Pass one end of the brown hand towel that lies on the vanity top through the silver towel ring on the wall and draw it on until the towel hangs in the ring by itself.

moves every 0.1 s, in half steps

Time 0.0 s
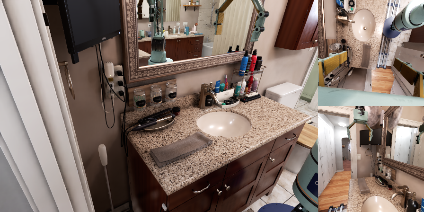C529 R582534460500600500550500414176e694448420

hold
B505500500
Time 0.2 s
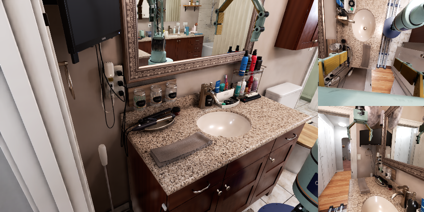C529 R582534460500600500550500414176e694448420

B517500500
B533500500
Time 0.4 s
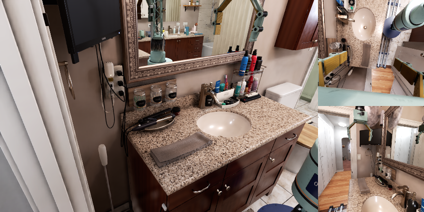C529 R579534458499600500550500414176e691448419

B544500500
B546500500
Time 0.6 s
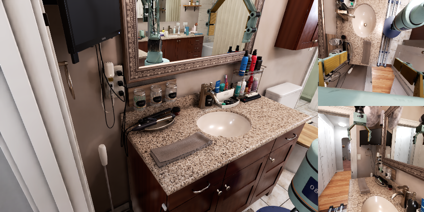C529 R569534452500600500550500414176e684448414

B540500500
B527500500
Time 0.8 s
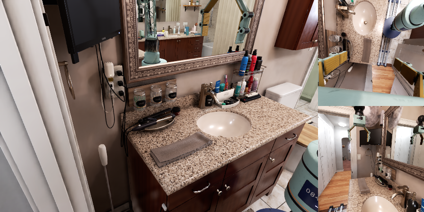C529 R562534448500600500550500414176e675448410

hold
hold
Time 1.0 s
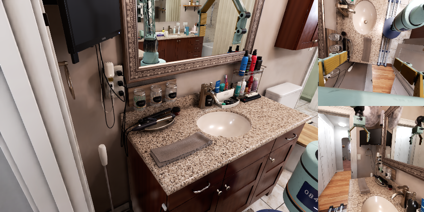C529 R561534447501600500550500414176e672448408

hold
hold
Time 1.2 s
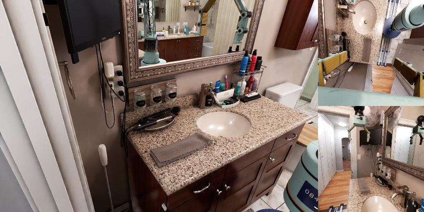C529 R562534448500600500550500414176e673448408

hold
hold
hold
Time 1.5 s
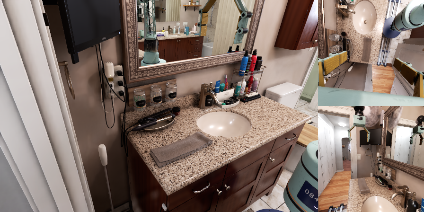C529 R562534448500600500550500414176e673448408

R478540495500484500460
R458578491500468500460
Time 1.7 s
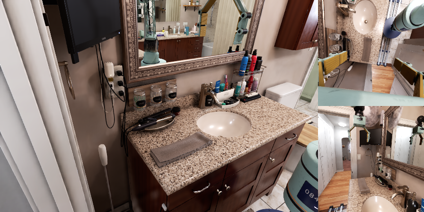C529 R561537447500600500554500416175e672448409

R444600490500462500460
R448594489500462500460
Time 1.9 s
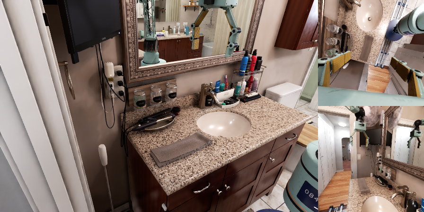C529 R554548446501600500566499425149e665450410

R450592487500462502460
R448594489500462504460
